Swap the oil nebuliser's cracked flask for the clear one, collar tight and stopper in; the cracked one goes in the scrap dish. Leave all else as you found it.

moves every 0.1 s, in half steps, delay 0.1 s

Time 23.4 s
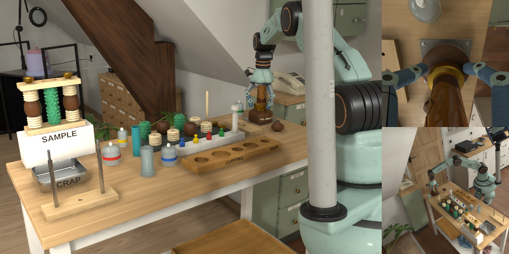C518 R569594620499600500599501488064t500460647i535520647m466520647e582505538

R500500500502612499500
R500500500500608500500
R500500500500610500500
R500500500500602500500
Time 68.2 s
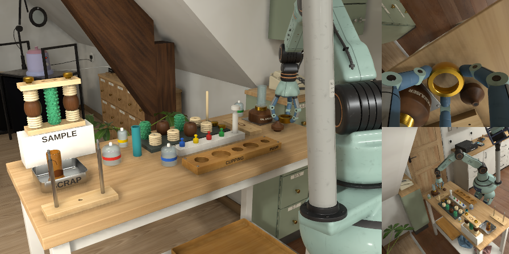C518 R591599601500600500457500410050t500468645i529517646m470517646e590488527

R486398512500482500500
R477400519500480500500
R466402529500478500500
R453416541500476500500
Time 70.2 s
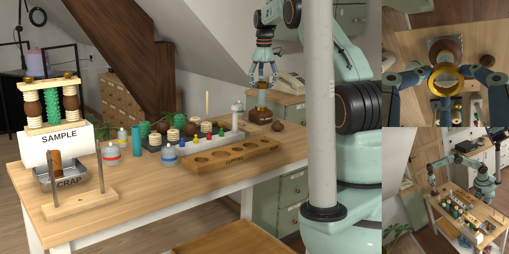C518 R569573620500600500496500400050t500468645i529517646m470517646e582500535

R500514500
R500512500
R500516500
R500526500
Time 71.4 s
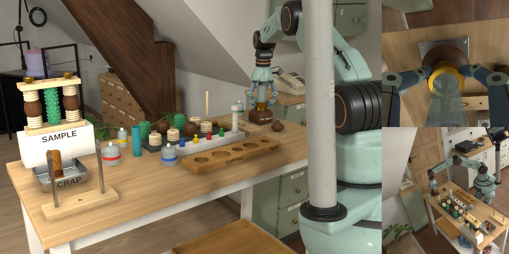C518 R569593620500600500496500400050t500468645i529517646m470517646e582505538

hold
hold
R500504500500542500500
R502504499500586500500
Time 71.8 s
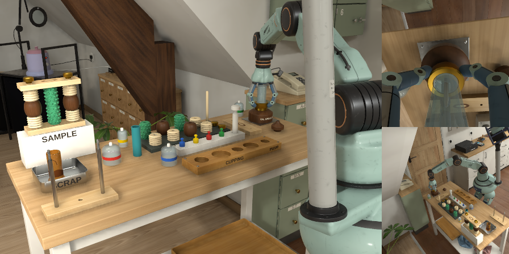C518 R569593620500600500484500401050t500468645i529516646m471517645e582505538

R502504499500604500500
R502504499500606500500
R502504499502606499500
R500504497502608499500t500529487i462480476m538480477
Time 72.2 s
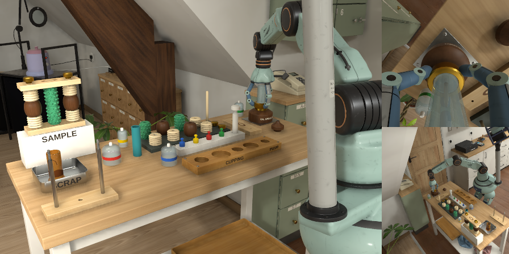C518 R570593620500600500420500441050t500468645i529516646m471517645e582505538

R499504498500606500500
R499504498500606500500
R499504498500608500500
R499504498500608500500
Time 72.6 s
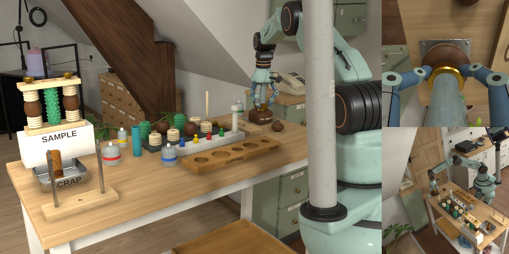C518 R569594620500600500401500516050t500468645i529516646m471517645e582505538

R499504498500606500500
R499504498500608500500
R499504498500608500500
R497504500500606500500
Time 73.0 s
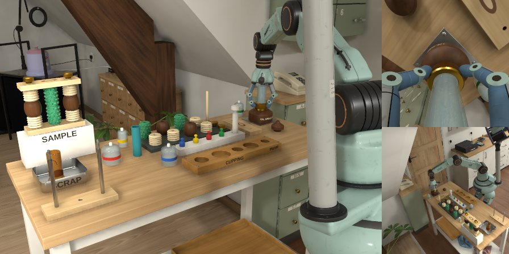C518 R569594619499600500442499581050t500468645i529516646m471517646e582504537

R497504500500606500500
R498504501500606500500
R498504501500606500500
R498504501500608500500
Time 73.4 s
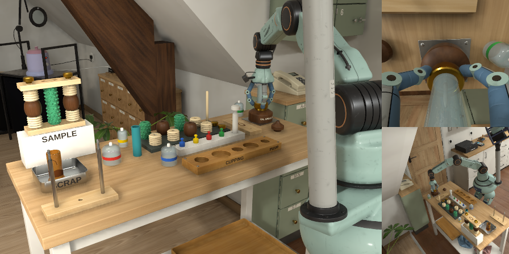C518 R569594620500600501516499599050t500468645i529516646m471517646e582504537

R498504501500608500500
R498504501500606500500
R498504501500604500500
R498504501500604500500
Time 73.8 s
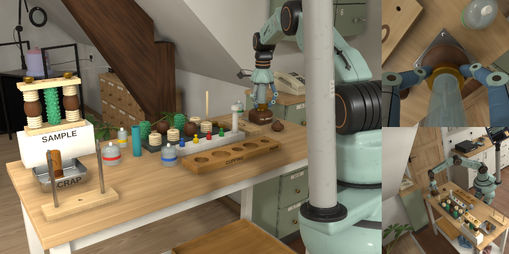C518 R569594620500600501581500558050t500468645i529516646m471517646e581505537

R500504503500606500500
R500504503500608500500
R501504502500606500500
R501504502500608500500
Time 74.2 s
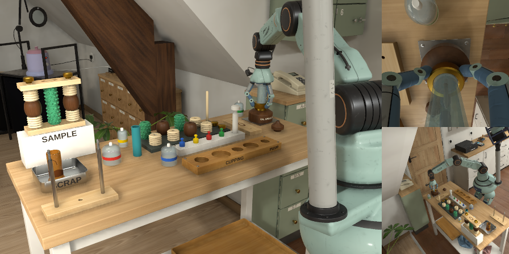C518 R569594620500600500596500474050t500468645i529516646m471517645e581505538

R501504502500608500500
R501504502501606502500
R501504502501608502500
R501504502500600500500
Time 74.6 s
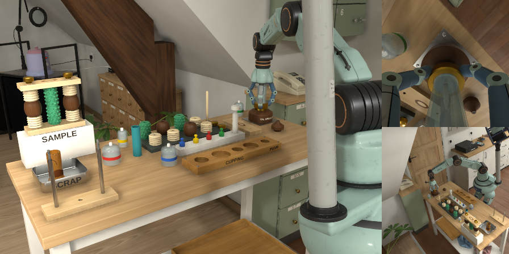C518 R569594620500600500550500413050t500468645i529517646m471517645e582505538

R500504500500564500500
R500504500500524500500
hold
hold
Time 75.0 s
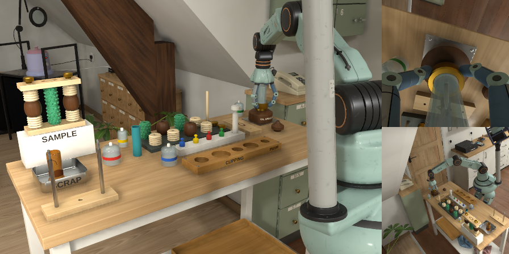C518 R569594620500600500533500405050t500468645i529516646m471517645e582505538

R500502500500496500500t500515495i478489491m521488491
R500502500500490500500t500499500i499500500m501500500
R500500500500486500500t500498500i502501500m499501500
R500500500500478500500t500496500i503501500m498502500
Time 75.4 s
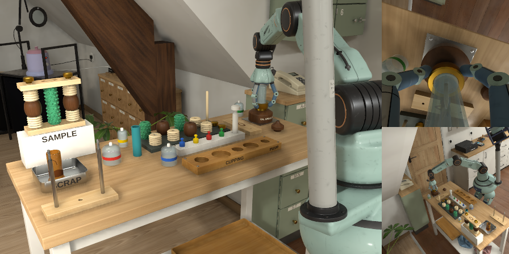C518 R569594620500600500538500408054t500466646i531518646m469518646e582505538

R499498498500444500500m498502500
R499496498500408500500
R502496499500392500500t500499500i502501500
R502498499500390500500t500499500
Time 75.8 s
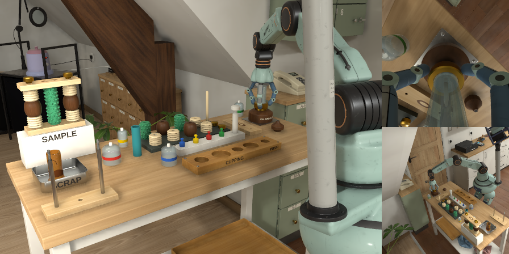C518 R569593620500600500583500445059t500463646i533519646m467520646e582505538

R500500500500392500500t500498500
R500500500499390498500t500498501m499500501
R500500500499388498500
R500500500498388501500
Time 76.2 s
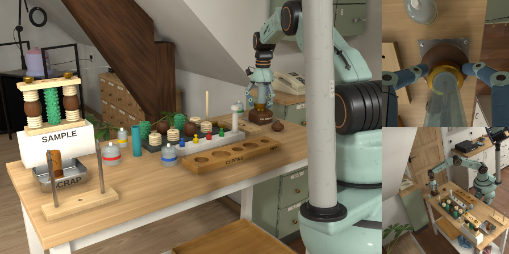C518 R569593620501600500597499523062t500461646i534519646m466520647e581504537

R500500500498390501500
R500500500500390500500
R500500500500390500500
R500500500500388500500
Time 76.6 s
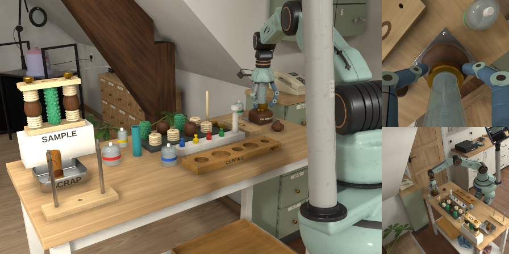C518 R569593620500600500548500588062t500461647i534519646m466520647e582504537

R500500500500390500500
R500500500500392500500
R500500500499390498500
R500500500499392498500
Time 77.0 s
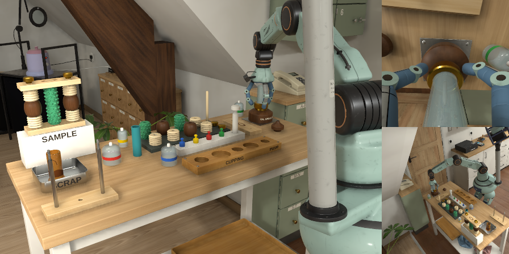C518 R569593620500600500469500595062t500461647i534519646m466520647e582504537

R500502500500388500500
R500500500500388500500
R500500500499390498500
R500500500499390498500
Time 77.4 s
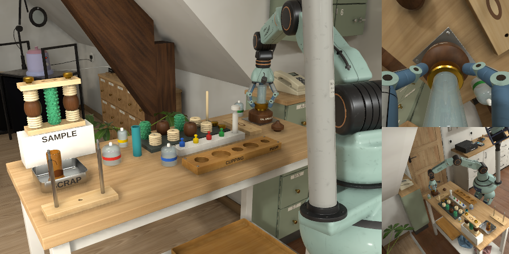C518 R569593620500600500409500542062t500461647i534519646m466520647e582504537

R500500500500390500500
R500500500500390500500
R500500500499390498500
R500500500499390498500
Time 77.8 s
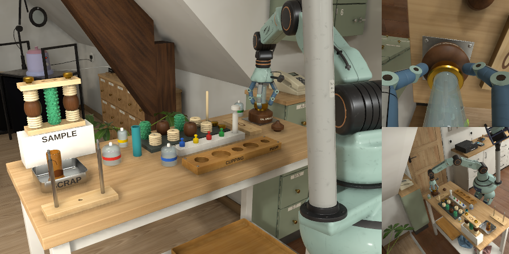C518 R569593620500600500408500461062t500461647i534519646m466520647e582505538

R500500500500388500500
R500500500498390501500
R500500500500390500500
R500500500500398500500
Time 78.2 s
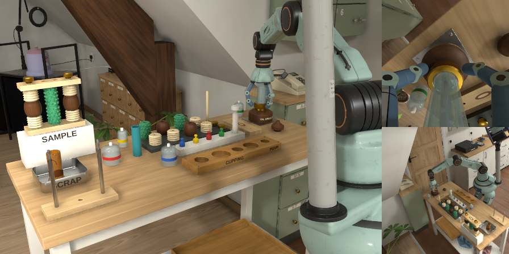C518 R569593620500600500467500406062t500461647i534519646m466520647e582505538

R500500500500436500500
hold
R500500500
hold
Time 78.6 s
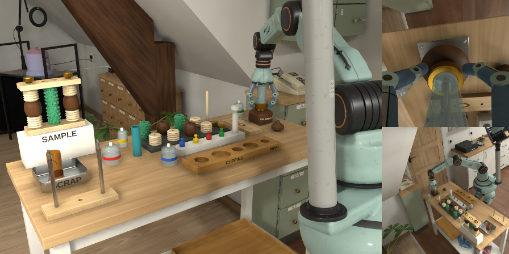C518 R569593620500600500495500400062t500461647i534519646m466520647e582505538

Rt500506500i495498501m505497500
R500500500500504500500t500503499i497498500m504497499
R500500500500510500500t500514496i483490495m518489494
R500500500500514500500t500501500i499500500m504497500
R500500500500522500500t500509498i488494496m511493497
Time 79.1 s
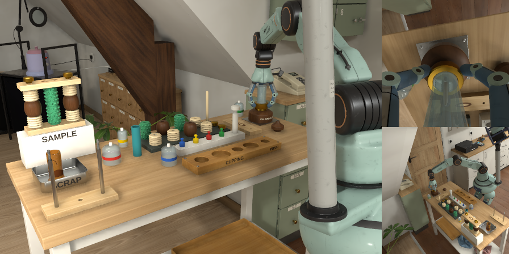C518 R569593620500600500488500401053t500465646i530517646m471517646e582504537

R500500500500556500500t500522493i472485488m526485488
R500500500500592500500t500533485i460478475m538477475
R500500500500608500500
R500500500500610500500i462477476
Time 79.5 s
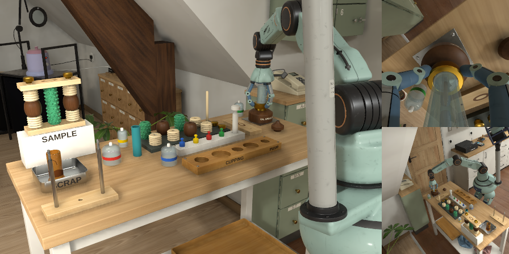C518 R569593620500600500435500424050t500467646i529517646m472516646e582505538

R500500500500610500500
R500498500500610500500
R500498500500612500500
R500500500500610500500
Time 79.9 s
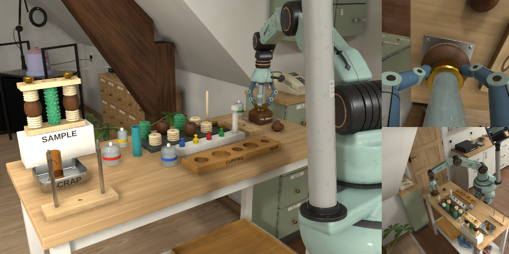C518 R569593620500600500400500496050t500467646i529517646m472517646e582505538

R500500500501610502500
R500498500503612500500
R500498500500610500500
R500500500500610500500
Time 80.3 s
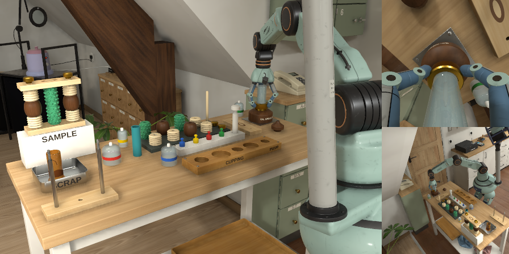C518 R569594620500600500429500570050t500467646i529517646m472517646e582505538

R500500500500612500500
R500498500502610499500
R500500500502610499500
R500500500503610500500
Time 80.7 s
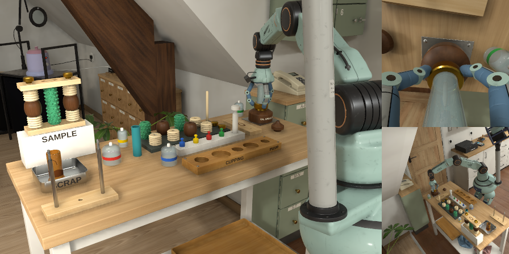C518 R569594620500600500515500599050t500467646i529517646m472517646e581505538

R500498500501610502500
R500500500500610500500
R500500500500612500500
R500498500502610499500
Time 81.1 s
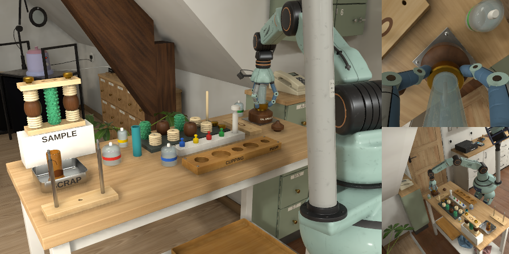C518 R569594620500600500576500565050t500467646i529517646m472517646e582505538

R500500500502610499500
R500500500500608500500
R500498500500610500500
R500498500500610500500
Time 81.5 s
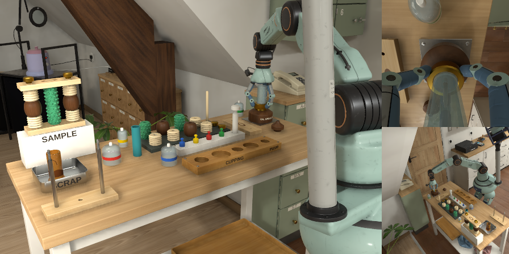C518 R569594620500600500599500488050t500467646i529517646m472517646e582505538

R500500500500610500500
R500500500500610500500
R500498500500610500500
R500498500500604500500i462476476m538479476
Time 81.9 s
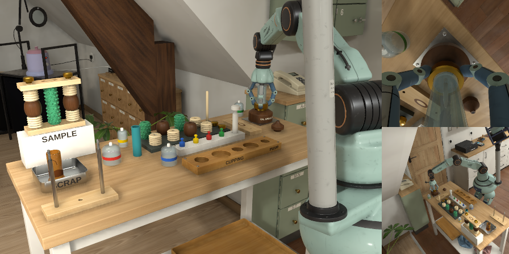C518 R569594620500600500559501419050t500467646i529517646m472517646e582505538

R500500500500566500500
R500498500499524498500
hold
R500498500500500500500
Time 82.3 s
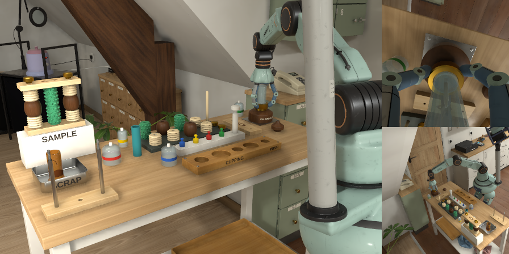C518 R569594620500600500532500405050t500467646i529517646m472517646e581505538

hold
hold
Rm537477476
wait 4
R500498500500496500500t500517494i479487491m521487491
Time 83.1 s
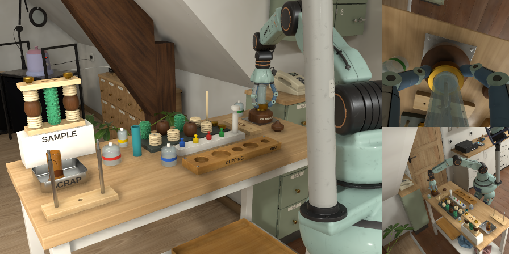C518 R569594620500600500532500405050t500467646i529517646m472517646e581505538

R500498500500490500500t500499500i499500500m501500500
R500498500500486500500t500498500i502501500m499501500
R500498500500476500500t500496500i503501500m497502500
R500498500500444500500
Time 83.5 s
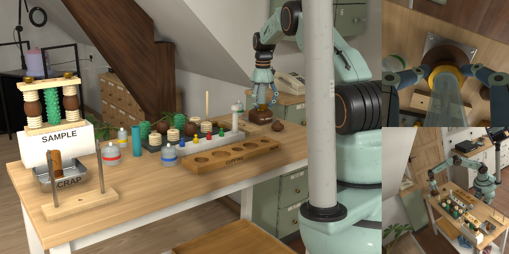C518 R569593620500600500543500410057t500464646i532519646m469518646e581505538

R500500500500410500500i502500500
R502502499499394498500
R502502499499390498500i501501500m498501500
R500500500498390501500t500499500
